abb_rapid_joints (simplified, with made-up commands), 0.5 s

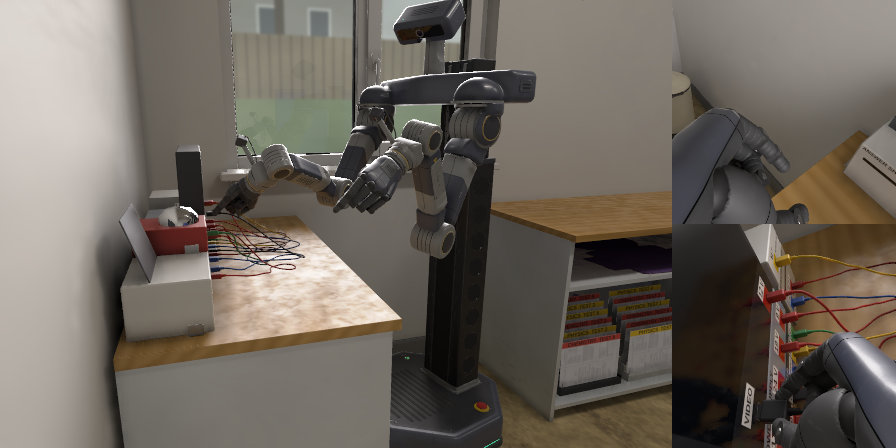R joints -23 53 -4 56 -51 -103 154, 649 -156 925, 77 -27 -58, -47 -85 -23, 4, tips 8 35 122, 15 63 126, 7 45 63, -10 43 56, -22 42 50. L joints -1 27 20 121 4 -91 47, 524 267 996, 56 -47 -68, -65 -76 -1, 18, tips 15 -24 124, 15 -71 125, 6 -43 74, -10 -40 66, -21 -39 60. Torso joints 521. Base. Camera 1021 1032 1175, -52 -82 -23, -84 54 0
T_ROB_R: MoveAbsJ [-22.8,52.8,-4.4,55.9,-51.2,-102.8,154.1], v10, fine, tool0;
T_ROB_R: g_MoveTo 4.0;
T_ROB_R: Set_thumb [8.2,35.2,122.3];
T_ROB_R: Set_index [15.0,63.4,126.4];
T_ROB_R: Set_middle [6.6,45.0,62.9];
T_ROB_R: Set_ring [-9.9,43.3,55.5];
T_ROB_R: Set_little [-21.8,41.6,50.4];
T_ROB_L: MoveAbsJ [-0.9,27.2,19.9,121.3,4.4,-91.2,46.8], v10, fine, tool0;
T_ROB_L: g_MoveTo 18.4;
T_ROB_L: Set_thumb [15.1,-23.6,124.0];
T_ROB_L: Set_index [14.9,-70.6,125.2];
T_ROB_L: Set_middle [6.4,-43.4,74.2];
T_ROB_L: Set_ring [-9.6,-40.1,65.9];
T_ROB_L: Set_little [-21.0,-39.4,59.8];
Set_torso [521.4];
Set_base [0.0,0.0,0.0];

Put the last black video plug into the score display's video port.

T_ROB_R: MoveAbsJ [-22.5,54.7,-3.8,51.7,-51.6,-99.9,159.4], v40, fine, tool0;
T_ROB_R: g_MoveTo 0.0;
T_ROB_R: Set_thumb [19.7,69.6,105.5];
T_ROB_R: Set_index [24.8,19.5,101.8];
T_ROB_R: Set_middle [6.6,45.1,62.9];
T_ROB_R: Set_ring [-9.9,42.8,55.7];
T_ROB_R: Set_little [-21.1,40.8,51.0];
T_ROB_L: MoveAbsJ [-1.0,27.3,19.8,120.9,4.2,-91.0,46.8], v10, fine, tool0;
T_ROB_L: g_MoveTo 18.6;
T_ROB_L: Set_thumb [15.0,-23.6,124.0];
T_ROB_L: Set_index [14.8,-70.9,124.9];
T_ROB_L: Set_middle [6.4,-43.5,74.5];
T_ROB_L: Set_ring [-9.7,-40.4,65.2];
T_ROB_L: Set_little [-20.8,-39.4,60.0];
Set_base [0.1,0.1,0.0];
